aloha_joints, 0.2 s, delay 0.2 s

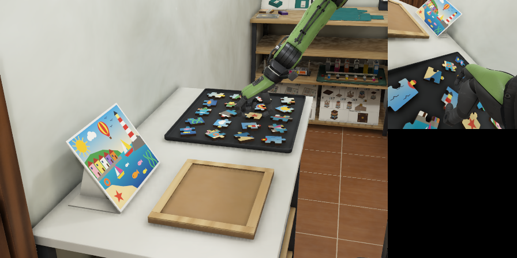R joints -41 49 103 -38 72, 271 -447 46, -1 -1 -100, 85 -53 0, 33, tips 16 14 109, 15 80 110, 6 44 74, -10 40 66. Torso joints 874. Base. Camera 1217 578 623, -52 -75 -40, -81 58 -3
[-0.708, 0.859, 1.789, -0.665, 1.259, 0.35, 0.016, 0.014, 0.109, 0.015, 0.080, 0.110, 0.006, 0.044, 0.074, -0.010, 0.040, 0.066, 0.874, 0.000, 0.000, 0.000]

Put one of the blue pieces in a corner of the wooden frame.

[-0.733, 0.906, 1.713, -0.591, 1.367, 0.35, 0.015, 0.013, 0.109, 0.016, 0.080, 0.110, 0.006, 0.044, 0.074, -0.010, 0.040, 0.066, 0.874, 0.000, 0.000, -0.001]
